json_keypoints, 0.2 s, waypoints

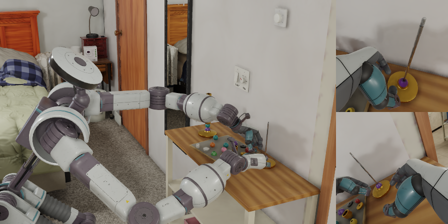R 941 -106 900, 14 85 -50, 99 -16 -1, 59, tips 22 19 153, 30 98 155, 6 98 154. L 1013 40 880, 31 -40 -86, -65 -75 12, 22, tips 25 -29 133, 25 -88 135, 8 -54 93. Base. Camera 370 -1829 1787, 10 93 -34, 99 -10 0
{"right": {"points": [924.6, -208.5, 960.1, 902.0, -99.7, 900.2, 979.7, -112.4, 899.5], "thumb": [21.6, 18.6, 153.2], "index": [29.7, 97.6, 154.8], "middle": [5.9, 97.9, 154.3]}, "left": {"points": [976.1, 88.2, 983.1, 999.6, 23.9, 882.3, 1027.1, 55.4, 877.4], "thumb": [24.6, -28.6, 133.2], "index": [25.0, -88.0, 135.4], "middle": [8.5, -54.2, 92.8]}, "base": [0.0, 0.0, 0.000]}

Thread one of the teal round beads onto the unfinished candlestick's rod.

{"right": {"points": [923.4, -208.9, 960.8, 901.2, -100.3, 900.4, 978.8, -113.3, 899.6], "thumb": [21.7, 18.5, 153.2], "index": [29.7, 97.4, 154.8], "middle": [5.9, 98.4, 154.5]}, "left": {"points": [976.0, 88.4, 982.6, 981.8, 4.2, 885.1, 1044.1, 74.7, 873.9], "thumb": [22.7, 9.0, 153.7], "index": [21.2, -125.4, 154.3], "middle": [8.5, -54.3, 93.0]}, "base": [-0.1, -0.4, 0.000]}
